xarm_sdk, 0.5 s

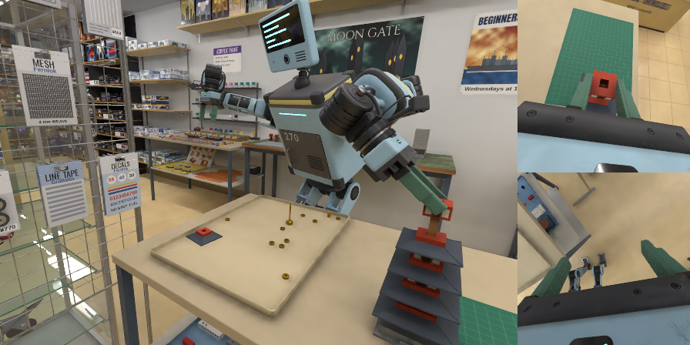R 438 -278 314, 17 0 -98, 0 -100 0, 110. L 518 717 246, -24 72 -65, 95 31 0, 35. Base. Camera 976 865 386, -58 -78 -25, -81 59 3
right.set_servo_cartesian([438.1, -278.0, 313.8, -179.7, -10.0, -0.3])
right.set_gripper_position(850)
left.set_servo_cartesian([518.1, 717.1, 246.4, -179.8, -49.7, 108.1])
left.set_gripper_position(270)
base.move(0.0, 0.0, 0.0)

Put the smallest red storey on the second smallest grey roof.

right.set_servo_cartesian([438.2, -278.1, 314.0, -179.7, -10.0, -0.3])
left.set_servo_cartesian([519.4, 716.2, 221.9, -179.6, -49.8, 108.1])
left.set_gripper_position(3)
